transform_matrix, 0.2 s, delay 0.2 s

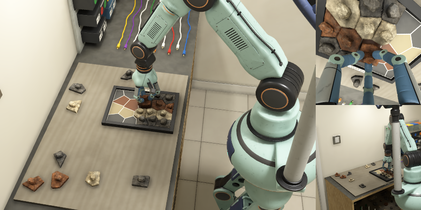R 440 -149 63, 0 0 -100, 100 1 0, 20, tips 0 -18 146, 16 9 146, -14 9 146. Base. Camera 222 876 1145, 11 -67 -73, -99 -17 1
matrix: -0.009 1.000 -0.001 0.440 1.000 0.009 -0.002 -0.149 -0.002 -0.001 -1.000 0.063; gripper: 0.020; thumb: 0.000 -0.018 0.146; index: 0.016 0.009 0.146; middle: -0.014 0.009 0.146
base: 0.000 0.000 0.000

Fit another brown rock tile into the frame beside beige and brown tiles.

matrix: 0.000 1.000 -0.001 0.441 1.000 0.000 -0.002 -0.148 -0.002 -0.001 -1.000 0.058; gripper: 0.005; thumb: 0.000 -0.007 0.141; index: 0.000 0.002 0.138; middle: 0.002 -0.001 0.137
